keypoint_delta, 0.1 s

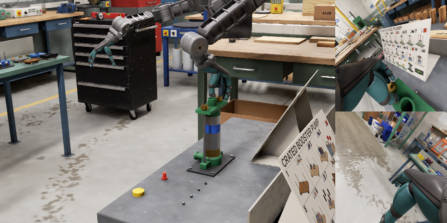R -347 456 2302, 0 100 0, -100 0 -3, 96, tips 15 -12 123, 21 106 124, 4 106 125, -13 107 122. L 171 428 1526, 0 100 -1, -77 -1 -63, 37, tips 14 -21 125, 24 -72 126, 6 -72 127, -10 -40 66. Base. Camera 663, -1 30 95, 100 2 0

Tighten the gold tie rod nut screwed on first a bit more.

R500500500t500500500 L500500499518500491482500510t501500500i500501500m500501499r500500500 B500500500
